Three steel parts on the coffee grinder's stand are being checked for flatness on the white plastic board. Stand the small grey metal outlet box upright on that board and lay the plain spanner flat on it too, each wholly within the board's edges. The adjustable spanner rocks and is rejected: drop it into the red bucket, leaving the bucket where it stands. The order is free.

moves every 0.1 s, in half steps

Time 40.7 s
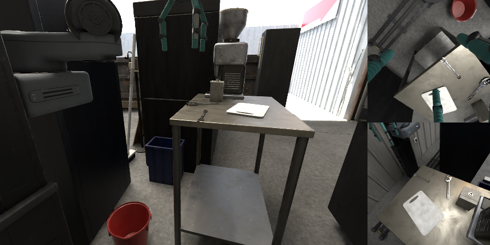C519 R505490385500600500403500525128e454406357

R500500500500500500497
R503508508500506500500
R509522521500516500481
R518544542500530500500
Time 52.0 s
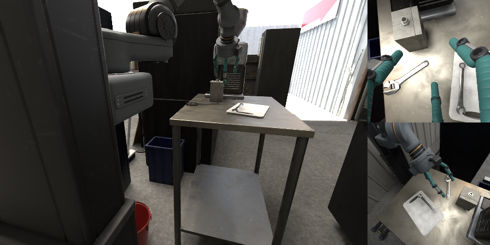C519 R558513490516578560595471512104e513425407

R488472546533536525511
R489476541533532525500
R490480539531528524513
R489482541532528528500
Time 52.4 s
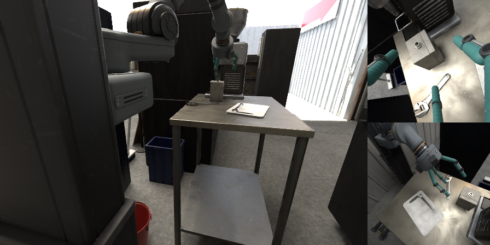C519 R555508499519566573598490483119e512424408

R488484546537530534509
R490490546540532537500
R493494546543532538500
R494502541541528539500
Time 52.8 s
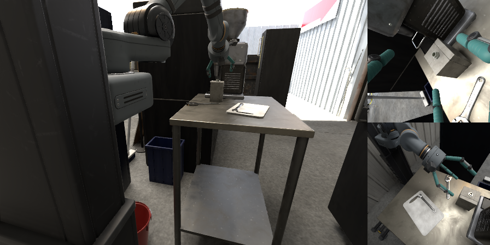C519 R553506509521549584590524463128e511428413

R496508534534522534500
R498516527523514523500
R497518522
R497512512504502502500
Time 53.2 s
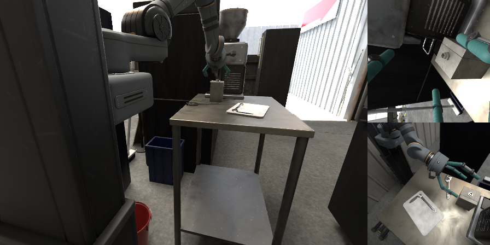C519 R552509515523538589579546460128e513434419

hold
hold
hold
R504518512
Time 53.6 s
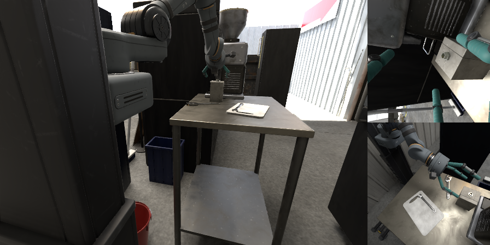C519 R552509515524537590579546460128e513435420

R510534525
R512548534
R511554537
R510556535
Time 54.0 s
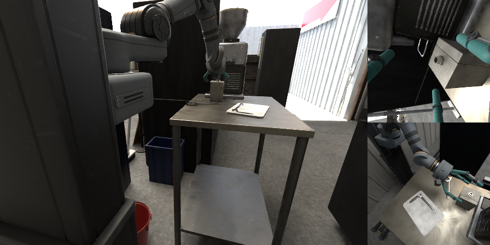C519 R554518522523537590579546460128e515445426

R509554534
R507542525
R502528516
R502512506
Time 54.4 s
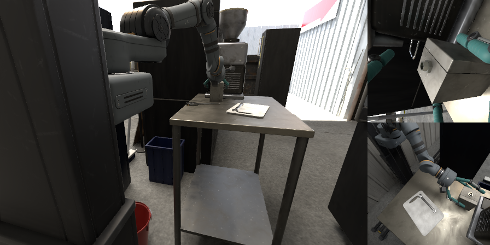C519 R556528527523537590579546460128e517455430

hold
hold
R500500500500500500460
R500500500500500500460
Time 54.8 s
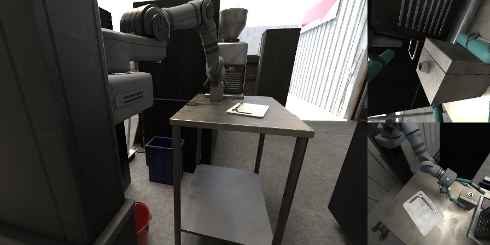C519 R556528528524537590579546460127e517455430

R500500500500500500460
R500500500500500500460
R500500500500500500460
R500500500500500500467
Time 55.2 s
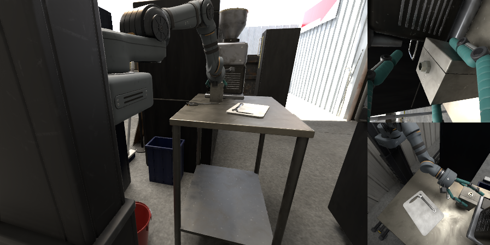C519 R556528528524537590579546460098e517455430

hold
hold
R498498501
R497490500
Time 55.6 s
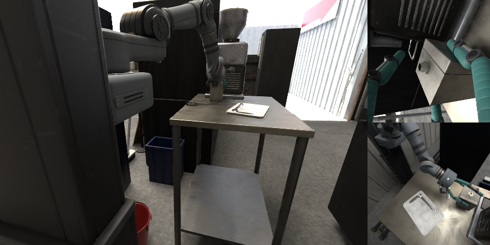C519 R556528528524537590579546460094e517455430

R498478497
R497458490
R497446480
R495450478
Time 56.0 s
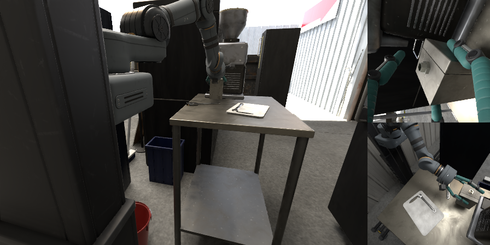C519 R555522526524538590579546460094e515449428

R496466482
R498484491
hold
hold
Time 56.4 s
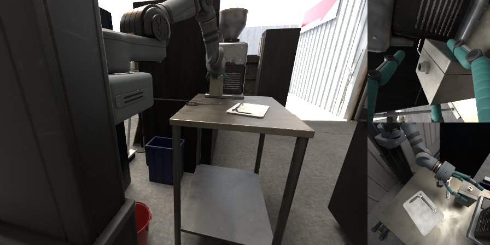C519 R555518523524538590579546460094e515445426

hold
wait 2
R499494498
R499492498
hold
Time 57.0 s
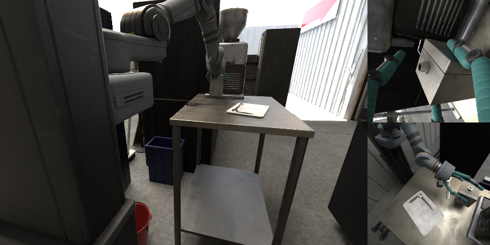C519 R555517523524537590579546460094e515445426

hold
hold
R510496484500502500500
R523496464500504500500
R541490439498508501500
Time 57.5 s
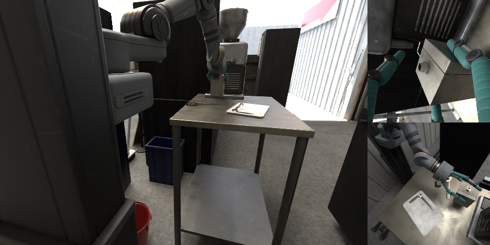C519 R557517520525538589578546459094e516443424

R553486422497512500500
R559482413500512500500
R556482413500512500500
R557482411500512500500
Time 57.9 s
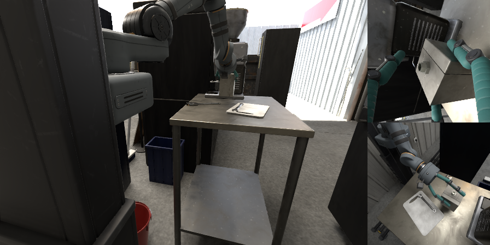C519 R569515503533538586574546451094e521437415

R556482413500510500500
R557486411500510500500
R560490412500512500500
R561498413500514500500
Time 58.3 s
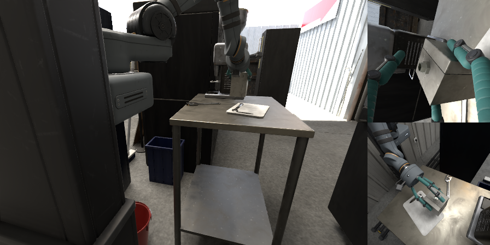C519 R581512484540539583570546445094e527433404

R560506417502514499500
R554522427502514499500
R547534440502512499500
R531534462500508500500
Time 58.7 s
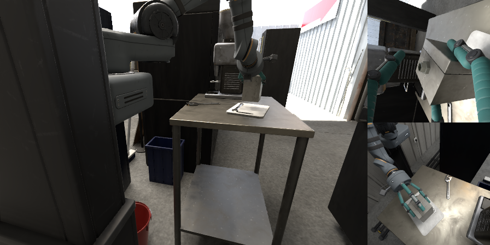C519 R593517468548537579564546439094e535436397

R516524482
R505510493
hold
hold
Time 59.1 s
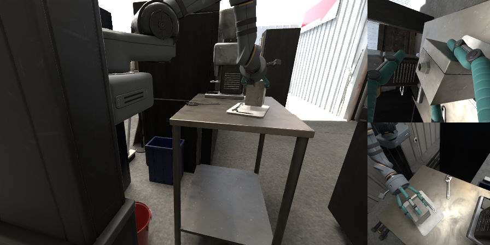C519 R596520466549538578564546438094e537439397

R502502499500502500500
R504510502
R504516502
R502516499500502500500
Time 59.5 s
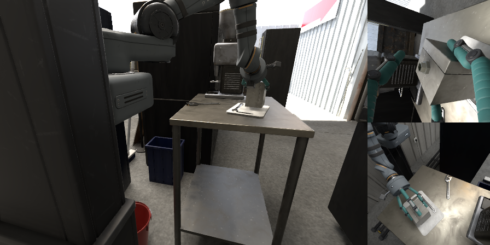C519 R597523467550538578563546437094e538441398

R499510498
R499504498
hold
R500502500500500500534
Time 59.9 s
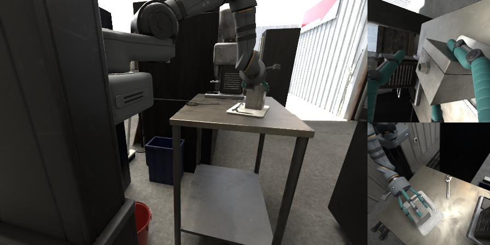C519 R597525467551538578562546437094e539442398

hold
hold
hold
hold
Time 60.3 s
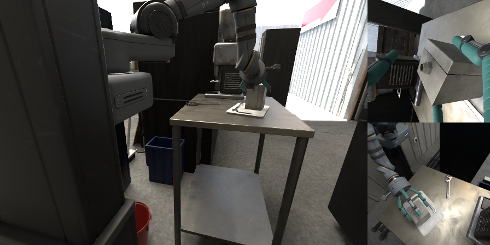C519 R597525467551537578562546437118e539443398

hold
hold
hold
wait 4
R500502500
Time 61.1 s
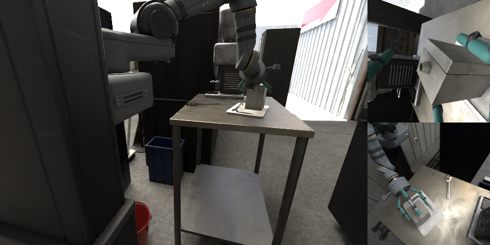C519 R597525467551538578562546437128e539443398

hold
R500502500
hold
hold
R494486492
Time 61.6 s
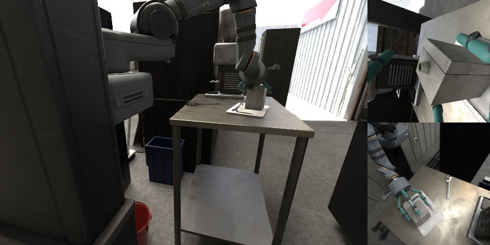C519 R597525467551538578562546437128e539443398

R488468481
R477440465
R467416452
R454404452490496500500
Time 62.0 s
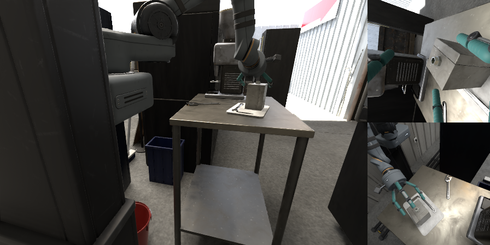C519 R592513460551538577562546437128e533431392

R443408461478494502490
R435420475470490504500
R429438487464488503484
R438458493464490503500
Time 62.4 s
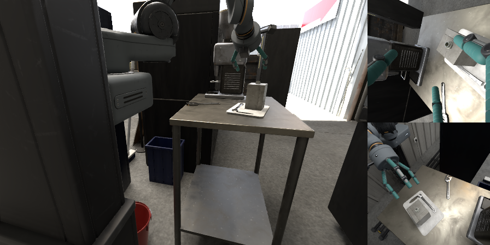C519 R578496454545553571566534433114e510413383

R449474500470490504493
R464484503477492503500e478486469
R472492504484494502497
R474496505487494503500
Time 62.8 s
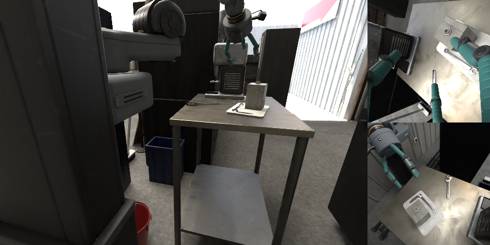C519 R569492454541566563569523431105e502409377

R473498508488494501496
R476498511487494503500
R473504511485494504493
R464510516480492503500
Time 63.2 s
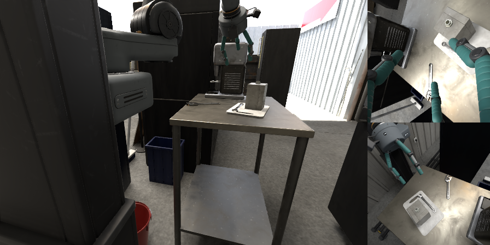C519 R564492456536573558572517433098e498408380

R455518520475488504487
R441534531468484508500
R432552543462482510482
R432574553457478511500
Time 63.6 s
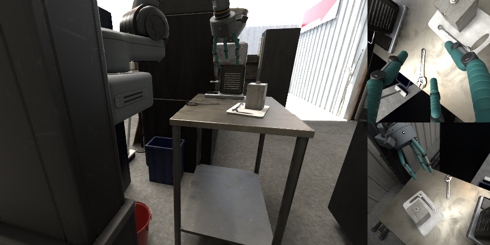C519 R551499463526586544579508439081e493411393

R436590561457476511485
R446598563463478511500
R454602562469478512500
R463608560471478512500
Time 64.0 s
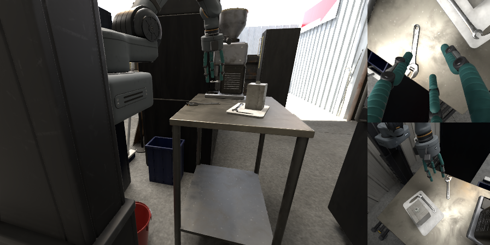C519 R539519475512597521588500452066e499424416

R471608561474480513500
R481604556483486511500
R487594548491490507500
R494566535
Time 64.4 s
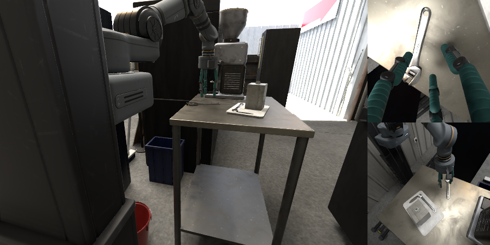C519 R534542487502600506593500463066e505448434

R499540524
R503516513
hold
hold
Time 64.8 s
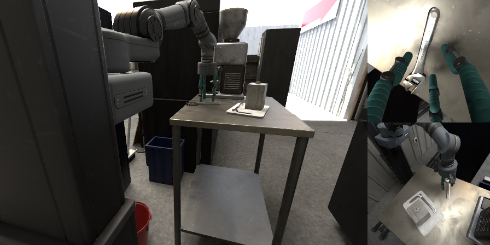C519 R534547490502600506593500464066e505454437

hold
R497506505500498500500
R493514511500496500496
R493524511
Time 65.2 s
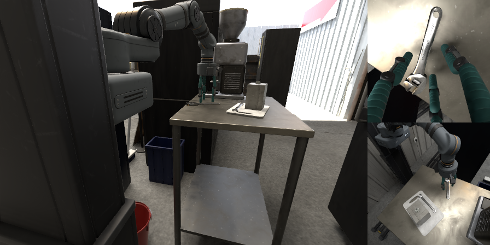C519 R533548491502600506594501465065e505455437

R495526507
R497522502
R500514500500500500490
hold
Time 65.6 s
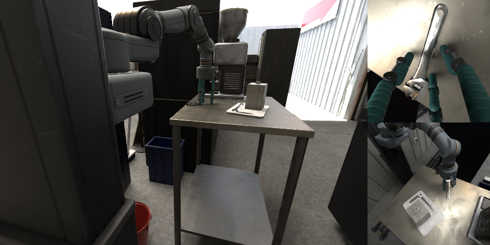C519 R532553492502600506594500465058e505458438

R501504502
R501502502
R500502500502498499460
R500502500502500499460
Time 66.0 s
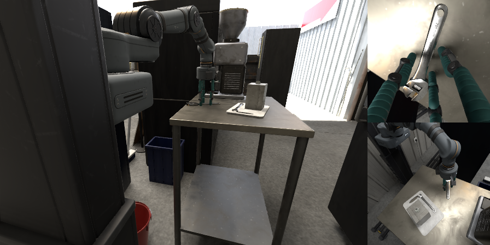C519 R532553492502600506594501466049e505458438

R501502502500500500460
R503502500500500500460
R503502500500500500466
hold
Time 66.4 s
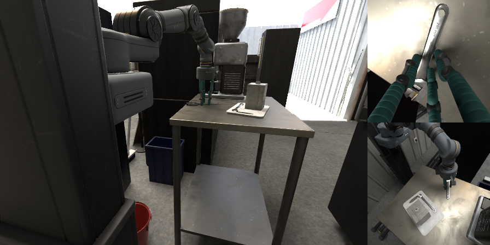C519 R532553492502600507594501466033e505458438

R502494499
R502482499
R498456497
R496430488
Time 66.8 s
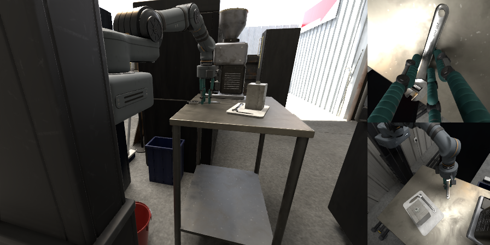C519 R533549491502600507594500466033e504455437

R494426482
R494442482
R496466488
hold
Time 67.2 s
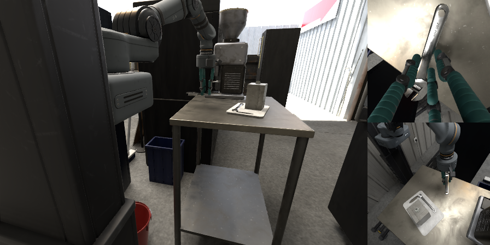C519 R532537488502600507594500466033e503446434

hold
hold
hold
B500503500
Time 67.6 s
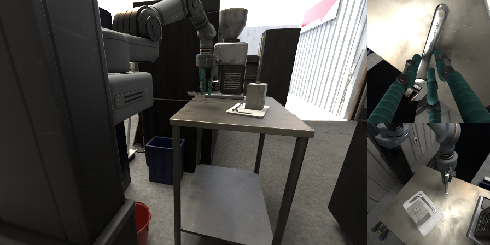C519 R532537488502600507594500466033e503446434

B500511500
B500524500
B500537500
R491496502 B500547500
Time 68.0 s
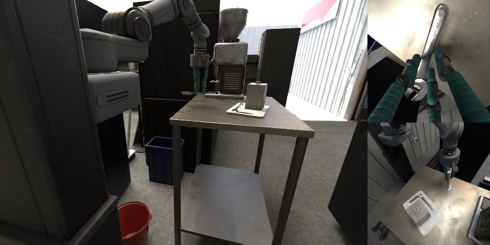C519 R521537491502600507594501466033e494446436

B500555500
B500561500
B500565500
B500565500
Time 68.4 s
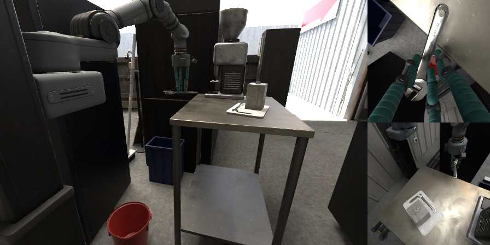C519 R494537498502600507594500466033e469446443

B500563500
B500558500
B500551500
B500541500
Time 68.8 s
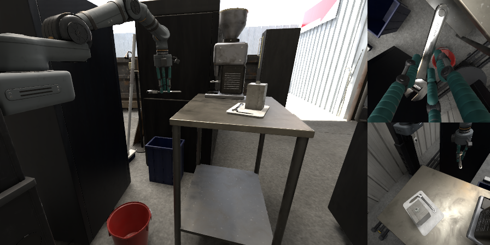C519 R471537504502600506594500466033e444446449

B500530500
B500518500
hold
hold
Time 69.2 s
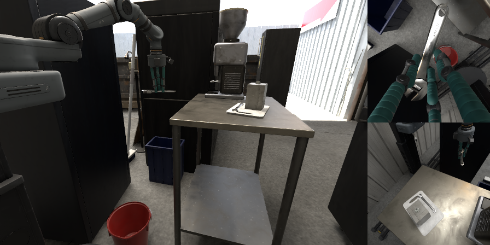C519 R464537506502600506594500466033e436446451

B500500500
R500502500
R496508501e498510501
R496518501e497520500
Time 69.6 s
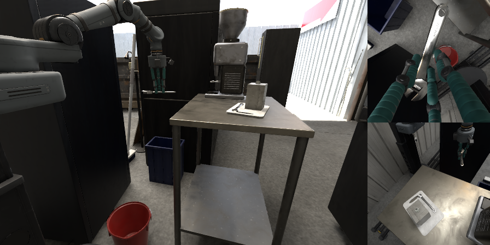C519 R464539506502600507594500466033e436447451

R502528499e499530498
R503536498e502536499
R500544500e500540500
R498546501e501540502
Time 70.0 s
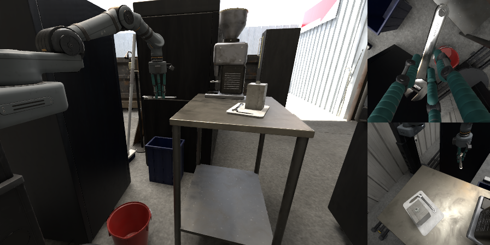C519 R465547506502600507594500466033e436454451

R500540500e500538500
R502536499e499536498
R499534498e500534497
R497532500e500534497
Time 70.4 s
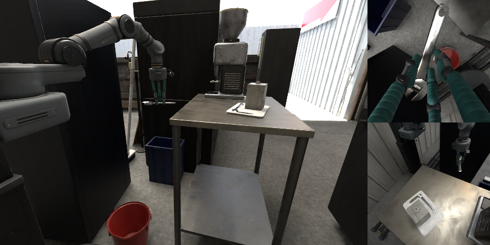C519 R464556506502600507594500466033e436463452

R500536500e500538500
R500534500e500536500
R499534498e500534500
R500532500e499534498
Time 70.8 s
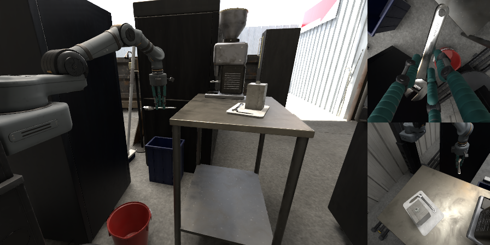C519 R464564505502600507594500466033e436470452

R500532500e500534497
R500532500e502534499
R502534499e502536499
R499536498e500538500
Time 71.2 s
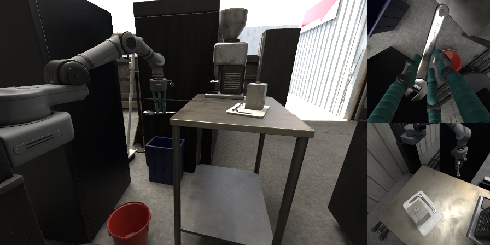C519 R465571505502600507594500466033e436478452

R499536498e499538498
R500538500e499540498
R500538500e502540499
R500538500e500538500
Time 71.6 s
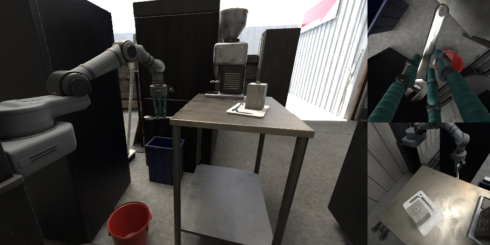C519 R465580506502600507594500466033e436487452

R500534500e500536500
R500534500e500536500
R500532500e500534497
R500534500e500536497
